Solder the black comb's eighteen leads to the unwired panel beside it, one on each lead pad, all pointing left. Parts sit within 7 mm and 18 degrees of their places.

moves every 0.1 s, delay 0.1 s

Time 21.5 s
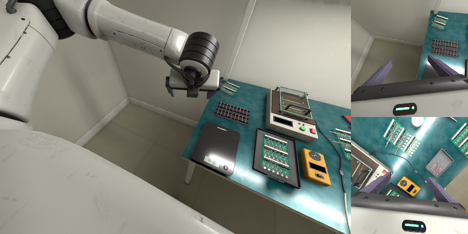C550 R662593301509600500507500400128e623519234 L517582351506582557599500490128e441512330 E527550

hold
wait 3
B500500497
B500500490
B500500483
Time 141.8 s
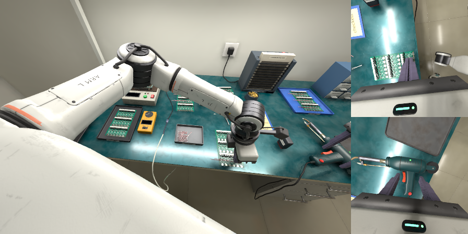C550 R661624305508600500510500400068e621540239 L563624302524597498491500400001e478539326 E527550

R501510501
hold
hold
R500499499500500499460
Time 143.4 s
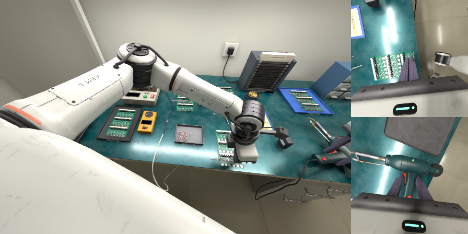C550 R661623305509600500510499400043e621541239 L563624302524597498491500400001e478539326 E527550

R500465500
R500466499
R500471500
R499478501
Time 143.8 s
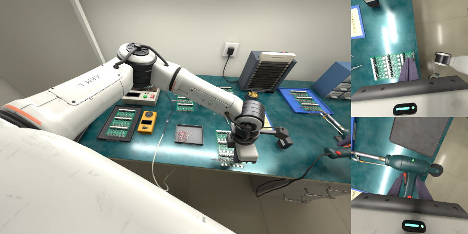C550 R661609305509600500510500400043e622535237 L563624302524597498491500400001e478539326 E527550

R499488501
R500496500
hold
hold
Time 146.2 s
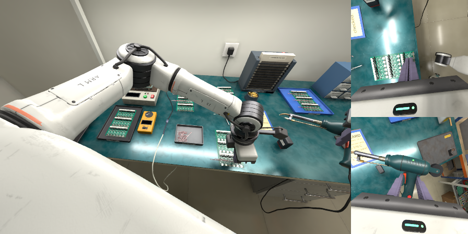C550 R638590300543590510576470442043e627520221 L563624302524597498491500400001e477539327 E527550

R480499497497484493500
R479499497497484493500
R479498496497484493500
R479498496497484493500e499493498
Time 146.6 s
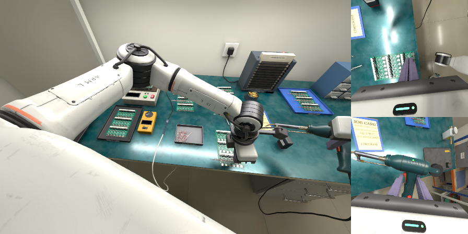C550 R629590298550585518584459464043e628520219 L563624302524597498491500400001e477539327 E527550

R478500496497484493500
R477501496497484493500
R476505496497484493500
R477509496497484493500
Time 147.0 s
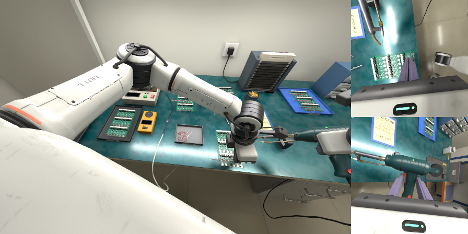C550 R620590296553580527585448487043e627517219 L563624302524597498491500400001e477539327 E527550

R483516497497485493500
R489522499497487494500
R494522500499492497500
R497518500500497499500
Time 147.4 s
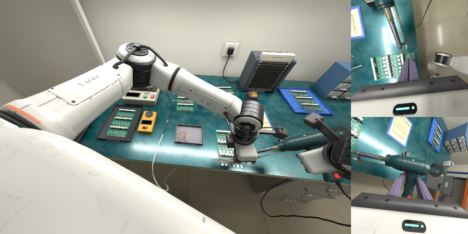C550 R613598295554576535580440507043e627520222 L563624302524597498491500400001e477539327 E527550

R499510499
hold
hold
hold
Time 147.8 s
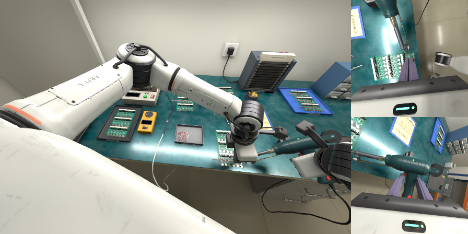C550 R613602295554576536579440508043e627522223 L563624302525597498491500400001e477539327 E527550

hold
hold
hold
hold
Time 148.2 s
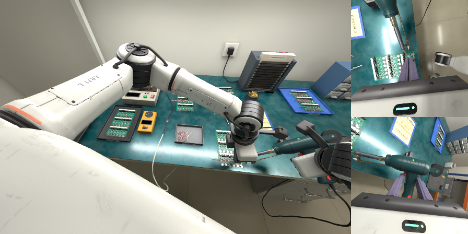C550 R613602295554576536579440508043e627522223 L563624302524597498491500400001e477539327 E527550

R509499502
R518499504501501500500
R523500505502506503500
R524500504502512506500
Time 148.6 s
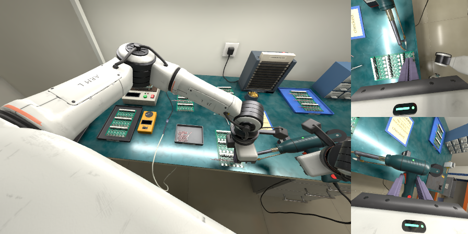C550 R618602296554576535580440506043e628522221 L563624302525597498491500400001e477539327 E527550

R523500504502515507500
R522500504503516507500
R520500504503516507500
R520499504503516507500
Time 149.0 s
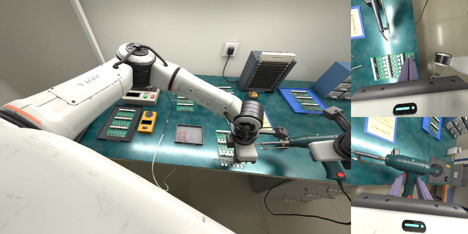C550 R628602298552581526585450485043e628523219 L563624302525597498491500400001e477539327 E527550

R519499503503516507500
R518500503503515507500
R518500503503515507500
R518500503503516507500
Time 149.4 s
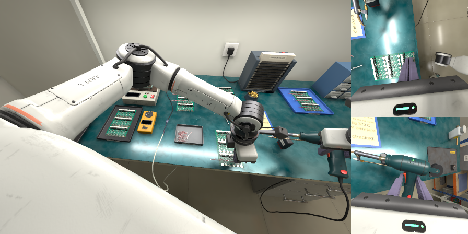C550 R637603300548586516584461463043e628524220 L563624302525597498491500400001e477539327 E527550

R517500503503516507500
R516499504503516507500
R517499504503516507500
R517500504503515506500
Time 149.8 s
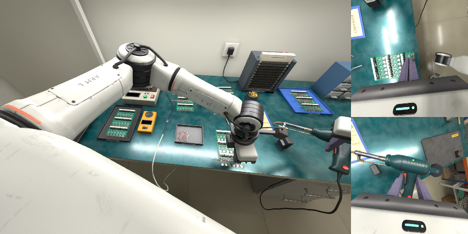C550 R644603301540591509576472441043e628525222 L563624302524597498491500400001e477539327 E527550

R517500503503515506500
R517500503503516507500
R517501504503516507500
R516503505503515507500
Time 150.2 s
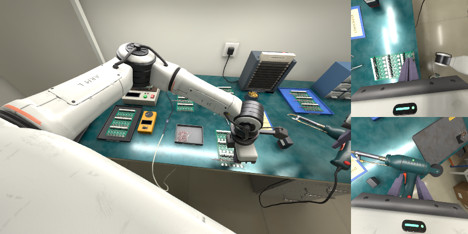C550 R652604303531595503562482423043e627527226 L563624302524597498491500400001e477539327 E527550

R516505504503516507500
R516508504503516506500
R514512503503516506500
R511516503503515507500
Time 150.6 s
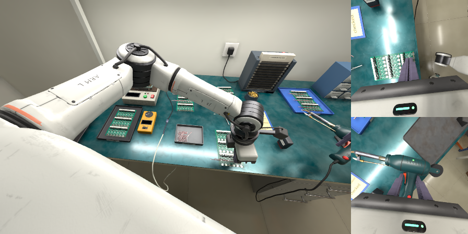C550 R659607305521598501543492410043e625530232 L563624302524597498491500400001e477539327 E527550

R508520503503515507500
R505523502502515506500
R503528501502511504500
R501531501501506502500
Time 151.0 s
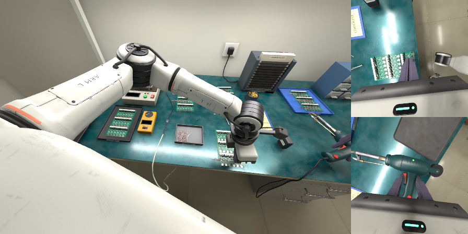C550 R662617306510600501521498402043e622536238 L563624302524597498491500400001e477539327 E527550

R500526500
R499517500
R500508500
hold
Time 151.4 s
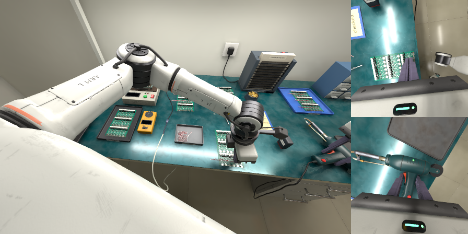C550 R662627306509600501518499402043e620543241 L563624302524597498491500400001e478539327 E527550

hold
hold
hold
R500500500500500500525
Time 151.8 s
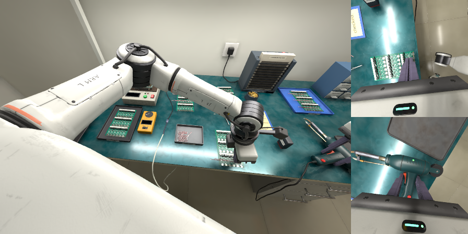C550 R662627306509600501518499402043e620543242 L563624302525597498491500400001e478539327 E527550

hold
hold
hold
hold
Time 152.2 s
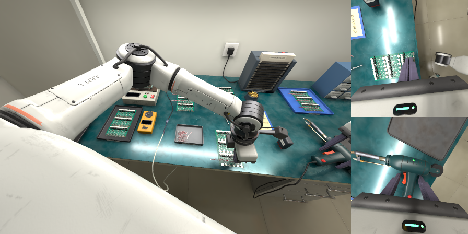C550 R662627306509600501518499402068e620543242 L563624302525597498491500400001e478539327 E527550

hold
hold
hold
hold
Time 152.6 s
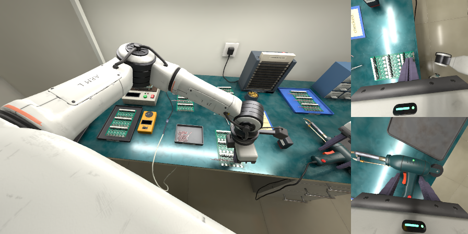C550 R662627306509600501518499402068e620543242 L563624302525597498491500400001e478539327 E527550

hold
hold
hold
R500497500
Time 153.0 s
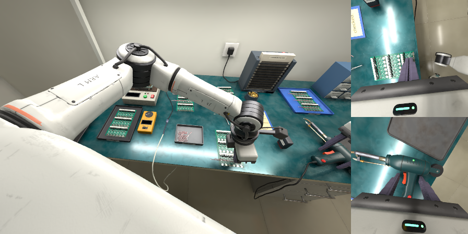C550 R662627306509600501518499402068e620543242 L563624302525597498491500400001e478539327 E527550

R499489500
R499480500500501500500
R498474500500502500500
R498474499500504500500
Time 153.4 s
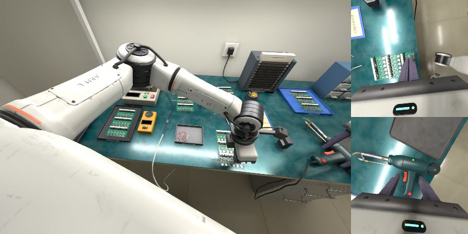C550 R662621306509600501517499402068e621541240 L563624302525597498491500400001e478539327 E527550

R498478499501506500500e503485496 Le501500500
R499485500501506500500
hold
hold
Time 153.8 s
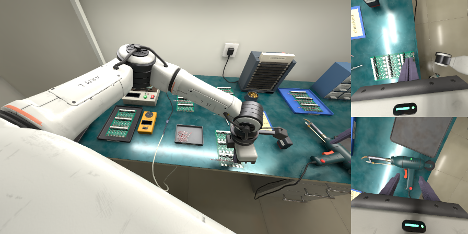C550 R661614306509600501510500401068e622535238 L563625302525597498491500400001e478540327 E527550

R500500500
hold
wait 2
R501508499
R502517498
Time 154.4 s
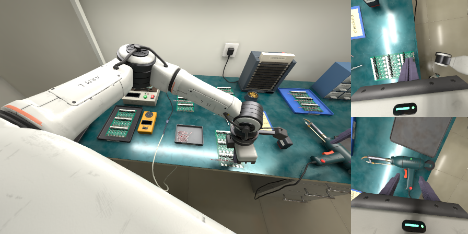C550 R661613306509600501510500401068e622535238 L563625302525597498491500400001e478540327 E527550

R502525499499500501500
R502527500
R502524500
R502518500
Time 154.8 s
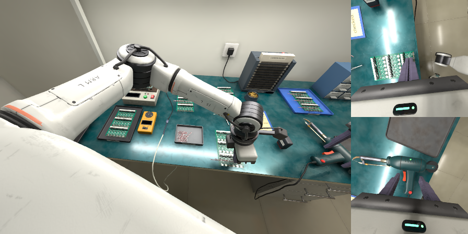C550 R662623305508600500510499401068e620540241 L563625302525597498491500400001e478540327 E527550

R501509501
R500503500
hold
hold
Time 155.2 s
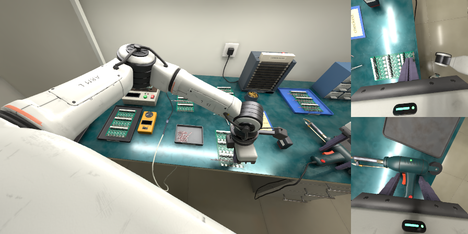C550 R662628305508600500510500401068e619543242 L563625302525597498491500400001e478540327 E527550

hold
R500499500500500500460
R500499500500500500460
R500500500500500500460
R500500500500500500460
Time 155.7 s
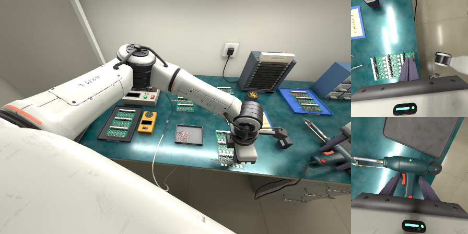C550 R662628305508600500510500401064e619543242 L563625302525597498491500400001e478540327 E527550

R500500500500500500490
R500500500501500500490
R500500500501500500490
R500500500500500500490
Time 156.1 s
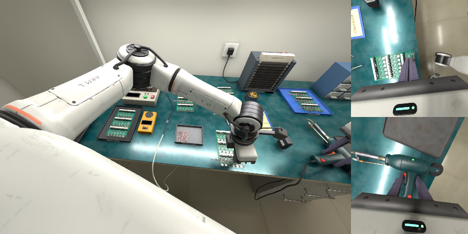C550 R662628305508600501511500401042e620543242 L563625302525597498491500400001e478540327 E527550

R500497500
R500490500
R500480501
R500471501
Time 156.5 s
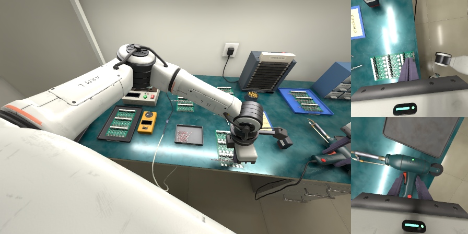C550 R662626305508600500511499401042e620542241 L563625302524597498491500400001e477540327 E527550

R500466500
R500465500
R500469500
R500475500
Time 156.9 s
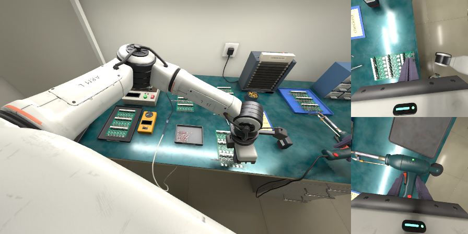C550 R662613305508600501511500401042e622535239 L563625302524597498491500400001e477540327 E527550

R500483500
R500492500
hold
hold
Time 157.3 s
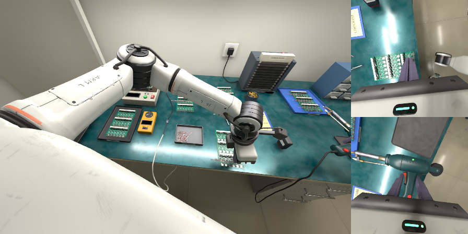C550 R662605305508600501511500401042e622532238 L563625302524597498491500400001e477540327 E527550

hold
hold
hold
hold
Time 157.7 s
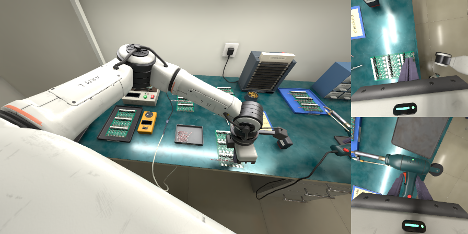C550 R662606305508600501511500401042e622532238 L563625302524597498491500400001e477540327 E527550

hold
R500490500499496497500
R501481500499491495500
R498475499498487494500 L499499500
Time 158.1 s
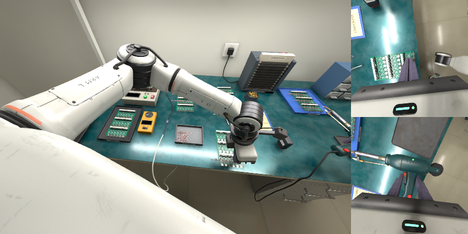C550 R662604305510600500513499401042e622531238 L563625302524597498491500400001e477540327 E527550

R495474498497484494500
R489478497497484493500
R483484495497484493500
R480490494497484493500
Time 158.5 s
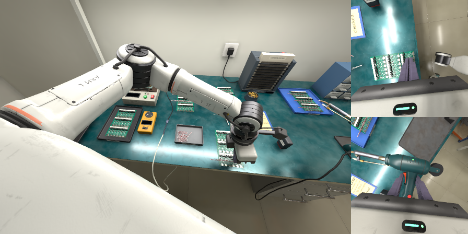C550 R660594304520598500534493406042e624525232 L563625302524597498491500400001e477539327 E527550

R480493495497484493500e503490485
R480496496497484493500
R479497495497484493500
R479498495497484493500
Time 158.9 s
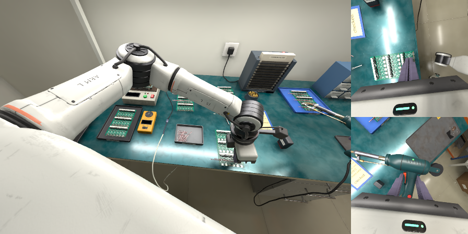C550 R651590302531595502555484418042e626521226 L563624302524597498491500400001e477539327 E527550

R480499496497484493500
R480498496497484494500
R480498496497484494500
R480499496497484493500
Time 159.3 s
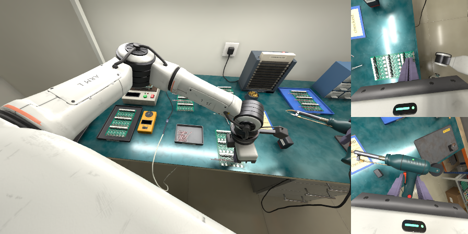C550 R642590300540591508572474435042e627519221 L563624302525597498491500400001e477539327 E527550

R480499496497484492500
R479498496497484493500
R479498496497484493500
R479498496497484493500
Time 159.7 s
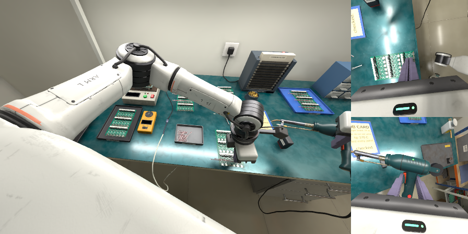C550 R633589298547587515582463456042e627519219 L563624302524597498491500400001e477539327 E527550

R478499496497484493500
R477500496497484493500
R477501496497484493500e498495503
R477504496497485493500
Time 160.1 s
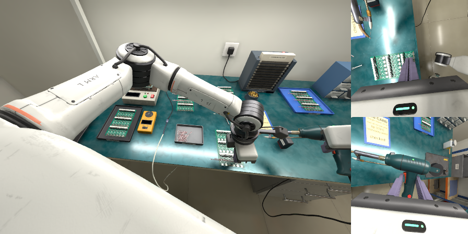C550 R624589297552582524585452479042e627518219 L563624302524597498491500400001e477539327 E527550

R477508496498485493500
R482516497498485494500
R487522499497486494500
R493523500498491496500
